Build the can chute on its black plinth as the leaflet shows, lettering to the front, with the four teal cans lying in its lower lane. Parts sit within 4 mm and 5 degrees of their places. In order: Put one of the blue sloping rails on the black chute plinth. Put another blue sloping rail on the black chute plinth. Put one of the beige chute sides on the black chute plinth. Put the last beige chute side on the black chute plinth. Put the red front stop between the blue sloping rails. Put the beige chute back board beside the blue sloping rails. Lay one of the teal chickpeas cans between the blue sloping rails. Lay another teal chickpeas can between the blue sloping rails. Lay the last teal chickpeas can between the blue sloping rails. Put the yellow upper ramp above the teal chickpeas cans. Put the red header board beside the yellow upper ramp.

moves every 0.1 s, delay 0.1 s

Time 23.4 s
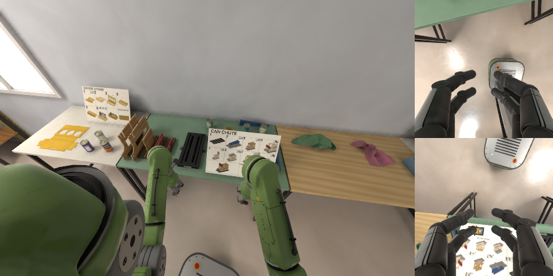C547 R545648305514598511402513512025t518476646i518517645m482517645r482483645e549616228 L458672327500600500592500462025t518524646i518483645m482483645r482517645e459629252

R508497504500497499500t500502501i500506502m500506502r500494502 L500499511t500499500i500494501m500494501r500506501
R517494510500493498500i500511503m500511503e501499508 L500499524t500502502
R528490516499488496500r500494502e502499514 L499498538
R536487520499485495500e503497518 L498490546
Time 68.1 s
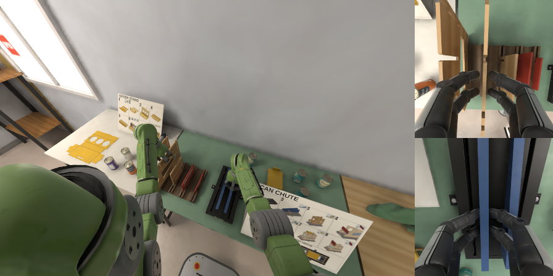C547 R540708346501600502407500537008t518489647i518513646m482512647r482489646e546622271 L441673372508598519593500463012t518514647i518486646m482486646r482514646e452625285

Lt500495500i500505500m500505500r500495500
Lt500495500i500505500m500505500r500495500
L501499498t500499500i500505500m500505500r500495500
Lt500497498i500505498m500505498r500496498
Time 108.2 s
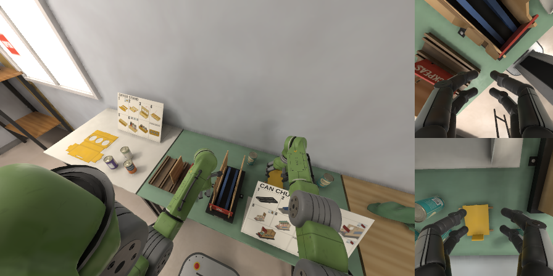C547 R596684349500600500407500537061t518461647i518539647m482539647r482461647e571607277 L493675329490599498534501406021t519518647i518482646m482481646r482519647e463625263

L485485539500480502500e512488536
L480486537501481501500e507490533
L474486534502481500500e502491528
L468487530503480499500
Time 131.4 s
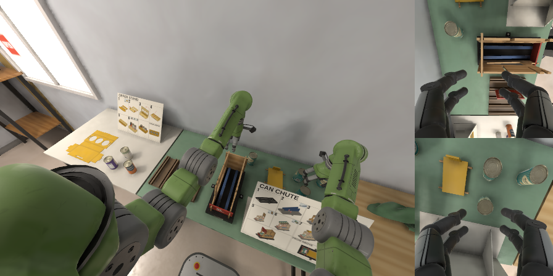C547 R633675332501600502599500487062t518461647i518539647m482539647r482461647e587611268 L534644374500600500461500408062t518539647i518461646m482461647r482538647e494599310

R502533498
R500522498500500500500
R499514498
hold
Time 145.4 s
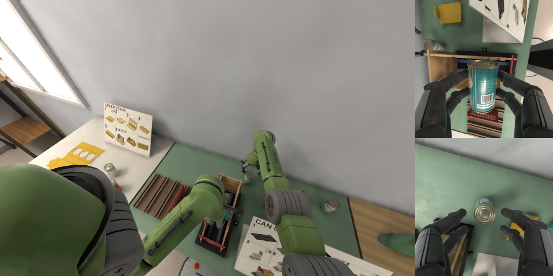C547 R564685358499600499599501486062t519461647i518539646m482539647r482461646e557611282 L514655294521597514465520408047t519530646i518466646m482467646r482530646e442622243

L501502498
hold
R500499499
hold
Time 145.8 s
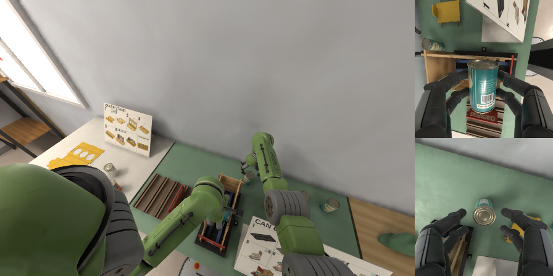C547 R564687358500600500599500486062t519461647i518539646m482539647r482461646e557612282 L514656294520597514465520408047t519530646i518466646m482467646r482530646e442622244

R500503498 L500501498500501500500
R500509496 L500505497500502500500
R500517496e500502499 L499506498e499508499
R501523497t500501499e500499501 L499506499501501500500e500510500
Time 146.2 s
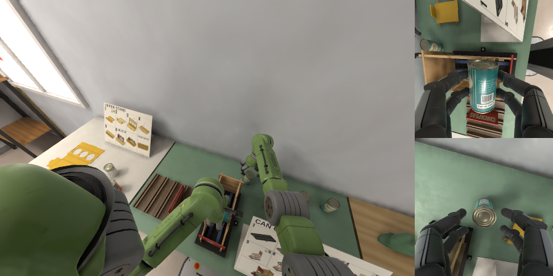C547 R564690357500600500599500486062t519461647i518539646m482539647r482461646e557612282 L514657294521597513464520409047t519530646i518466646m482467646r482530646e442623243

R500522498t500505499i500495500m500495500r500505500 L498504499
R500516499 L496503500
R500508499501500500500t500505500i500495500m500495500r500505500 L496502500
R500503498t500504500i500495500m500495500r500505500 L496502500
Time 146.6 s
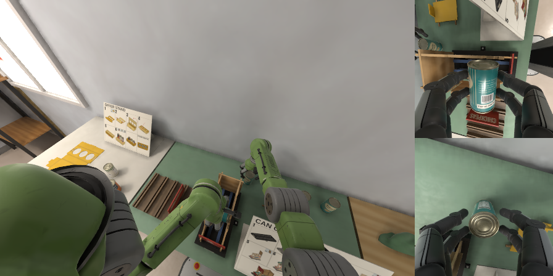C547 R564697357500600500599500486053t519466646i518535647m482535647r482465647e557611284 L512658294521597514463521409047t519530646i518466646m482467646r482530646e441624242

Rt500504500i500495500m500495500r500505500 L498503499500500501500
Rt500504500i500495500m500495500r500505500 L500504498501500503500
Rt500504500i500495500m500495500r500505500 L503506498502500505500
Rt500504500i500495500m500495500r500505500 L504506498503500506500
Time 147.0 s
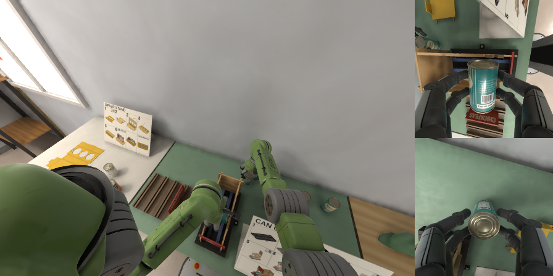C547 R564697357500600500599500486043t519471646i518530647m482530647r482470647e557612284 L512660294517597515462520410047t519530646i518466646m482467646r482530646e441624244

Rt500504500i500495500m500494500r500505500 L504509498503500507500
Rt500504500i500495500m500499500r500501500 L504511497503500507500
Rt500504499i500493498m500493498r500507498 L504513497501500505500
Rt500511497i500483495m500482495r500518495 L502515498499500503500
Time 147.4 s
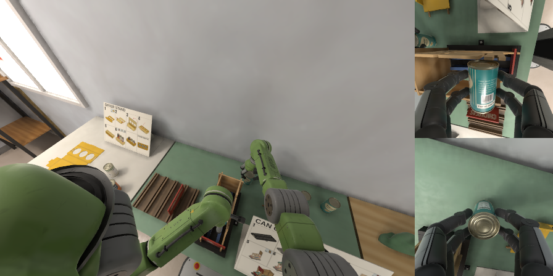C547 R564697357500600500599500486038t519473647i518527647m482528647r482472647e557612283 L514665294508598518460520410047t519530646i518466646m482467646r482530646e443625247

Rt500515495i500477492m500475492r500525492 L501520499496500502500
Rt500512496i500482494m500481494r500519494 L500527500493500502500
L501531500492500503500
R500498499 L501533500492500503500
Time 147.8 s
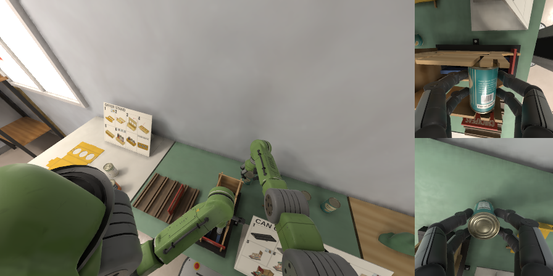C547 R564697357500600500599500486035t519474646i518526646m482526647r482473646e557612283 L514676294504599510460510409047t519530646i518466646m482467646r482530646e447627248

L501532500493500503500
L500530500494500503500
L500526500496500502500
L500522499498500500500
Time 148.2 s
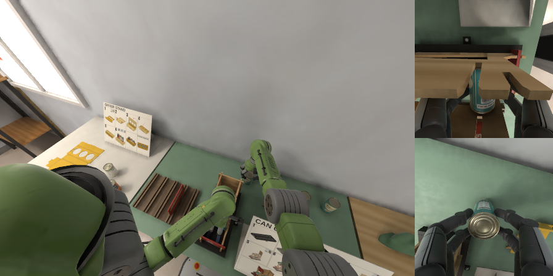C547 R564697357500600500599500486035t519474646i518526646m482526647r482473646e557612283 L514689294499600500459500409047t519530646i518466646m482467646r482530646e451630250

L500517499
L500514498
L500511498500500500500
L500508499
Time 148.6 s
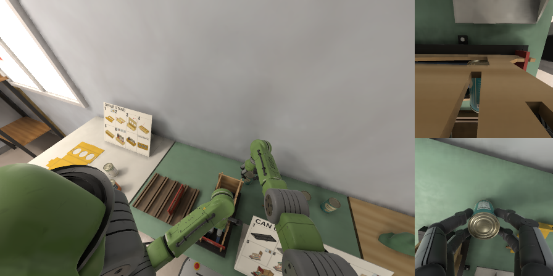C547 R564697357500600500599500486035t519474646i518526646m482526647r482473646e557612283 L514696294500600500460500409047t519530646i518466646m482467646r482530646e451632250

L500504499
hold
hold
hold
hold
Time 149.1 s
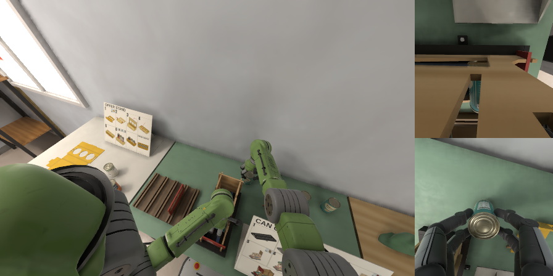C547 R565697357500600500599500486035t519474646i518526646m482526647r482473646e557612284 L514696294501600500460500408047t519530646i518467646m482467646r482530646e451632250

R501499499
hold
R502498499
R501498499
hold
L500499499500500500500
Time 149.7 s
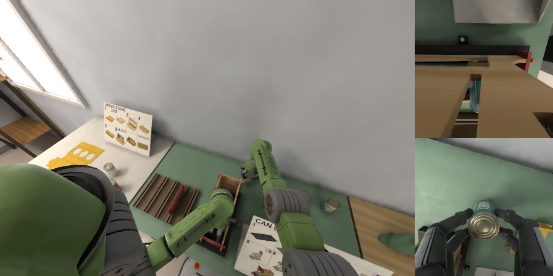C547 R565697357500600500599500486035t519474646i518526646m482526647r482473646e557612284 L514696295501600500460500408047t519530646i518467646m482467646r482530646e451632250

hold
hold
hold
hold
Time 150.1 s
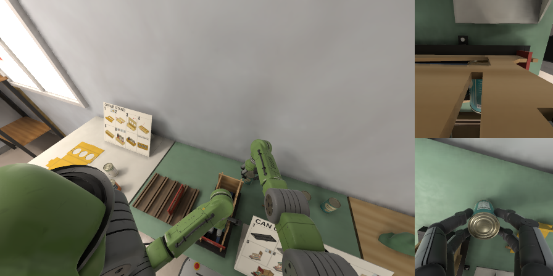C547 R565697357500600500599500486035t519474646i518526646m482526647r482473646e557612283 L514696294501600500460500408047t519530646i518466646m482467646r482530646e450632249

R500491498 L500501498500500501500t500485496i499524494m499524494r499478494
R500482497501500502500 L500504498t500494498i500510498m500510498r500490498
R498470494503499506500 L500504498500500501500t500501500i500499500m500499500r500501500
R497460489505499511500t499512497i501481494m501480494r501520494 L500503498t500501500
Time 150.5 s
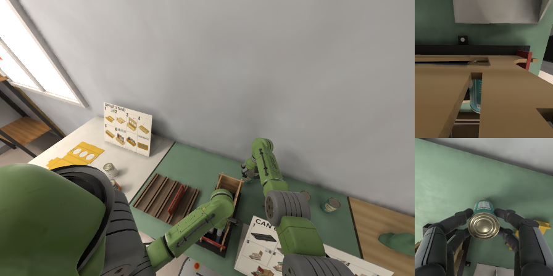C547 R564691356497600502599504487035t519474646i518526646m482526647r482473646e558613279 L515696294502600500460500408049t519531646i518466646m482466646r482531647e451632250

R496454486506499514500t499514495i501478492m501478492r501523492 L500497498t500501500i500498500m500498500r500501500
R496454484507498516500t499516495i501476491m501475491r501525491 L499487498501500502500
R495455483507498517500t499517494i501475490m501474490r501527490 L500471499503500500500t500503500i500497500m500497500r500502500
R495455483507498517500i501475491m501474490 L499459499506499499500t500505500i500498500m500498500r500505500
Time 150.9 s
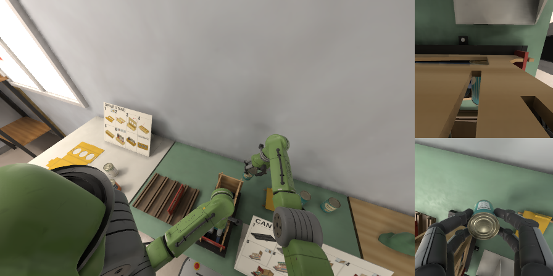C547 R561672351476596513596525490035t519474646i518525646m482526646r482474646e560614267 L514691294501600501460501408053t519532646i518464646m482464646r482532647e450631249

R494456484507498517500i501475491m501474490r501526490 L499451498508499497500i500499500m500499500
R493458484507498517500e508498483 L499447498509499497500
R492459482507498518500 L499448498509499497500e493493499
R492462480507498518500e505501490 L499451500508500497500t500503500i500498500m500498500r500503500e496497500
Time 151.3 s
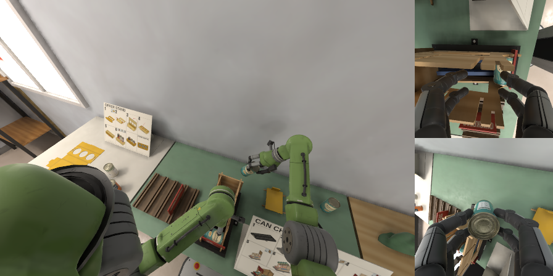C547 R558655345454586523588548497035t519474646i518525646m482526646r482474646e564614258 L514670294506599513461515409058t519537646i518463646m482463646r482537647e446626248

R490469476506498517500 L501460504505500495500t500505500i500495500m500495500r500505500
R488477471506498516500 L503467510502499493500r500505500
R486490468505497515500 L507474520499498489500
R486499469504497513500e494504471 L509478528498498485500
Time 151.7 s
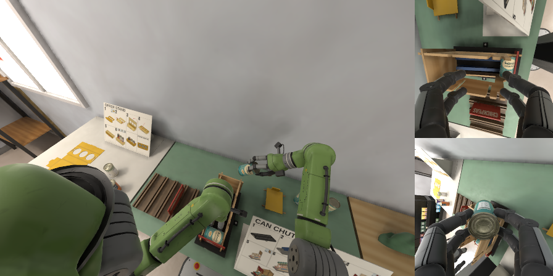C547 R553645334436572529576565505035t519475646i518525646m482526646r482474646e563616247 L516656299516597517465522409067t519541646i518458647m482459646r482541647e447624248

R488504476503498510500e494504478 L511481533497498482500
R493505485502499506500e496504486 L511483534497499482500
R496504493e499503495 L511484533497499482500
Re500499499 L512484533497498481500
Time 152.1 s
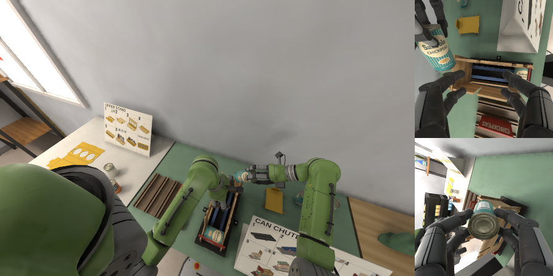C547 R550646327430564530569572508035t519475646i518525646m482526646r482474646e561618240 L522648313540591512472525407067t519541646i518458646m482458646r482542646e455626251

L513486532497498481500
L515486530498498482500
L517488524498499484500
L519492517498499486500
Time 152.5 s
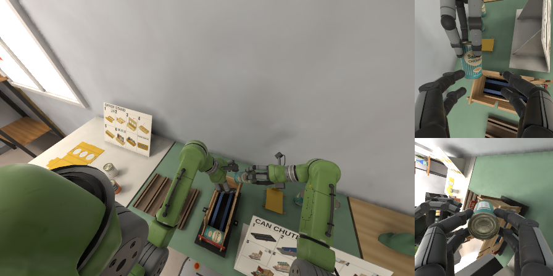C547 R549646327430564530569572508035t519475646i518525646m482526646r482474646e561617239 L529642325561578509481526405067t519541646i518458646m482458646r482542646e460627257

L516496509499499490500
L512498504499499494500
L506499500500500497500
L502499499
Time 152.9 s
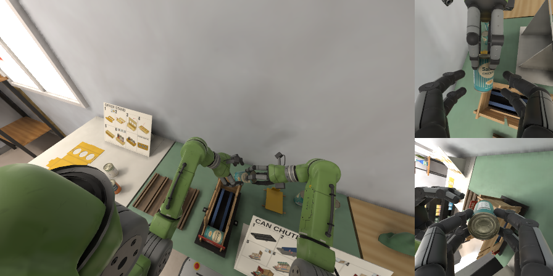C547 R549646327430564530569572508035t519475646i518525646m482526646r482474646e560617239 L534641328569572508484526405067t519541646i518458646m482458646r482542646e461628260

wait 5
R499499499
hold
hold
hold
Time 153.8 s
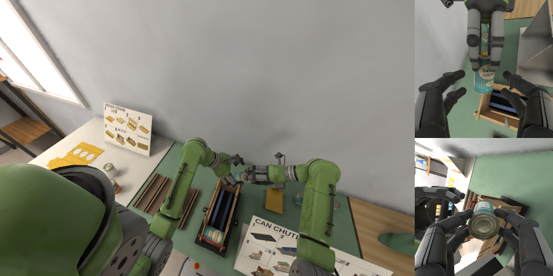C547 R549646327430564530569572508035t519475646i518525646m482526646r482474646e560617239 L534641328569572508484526405067t519541646i518458646m482458646r482542646e461628260

L504504499i500501500m500501500r500499500
L510509499499499499500
L515514500
L517517501t500497500i500503500m500503500r500497500
L514514501t500495500i500505500m500505500r500495500
